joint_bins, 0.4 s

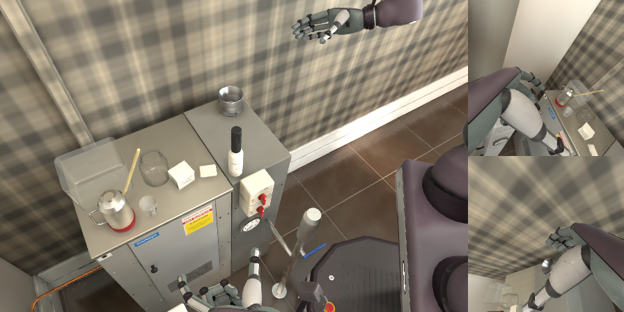R joints 33 -8 -7 118 80 33 -21, 518 -401 290, 71 65 -26, 59 -76 -28, 114, tips 15 -24 137, 21 109 141, 4 109 141, -13 110 136, -28 111 118. L joints 19 3 -5 118 93 26 -54, 583 264 236, 50 -74 -46, -82 -57 4, 82, tips 15 25 137, 15 -109 141, 7 -35 81, -9 -32 71, -23 -31 64. Torso joints 499. Camera 518 435 800, 15 -58 -80, -97 -26 1

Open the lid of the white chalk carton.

128 128 128 128 128 128 128 198 128 128 128 124 128 128 129 76 100 129 79 110 128 90 129 128 128 128 128 128 128 128 183 128 128 128 128 128 128 128 128 128 128 128 128 128 128 128 128
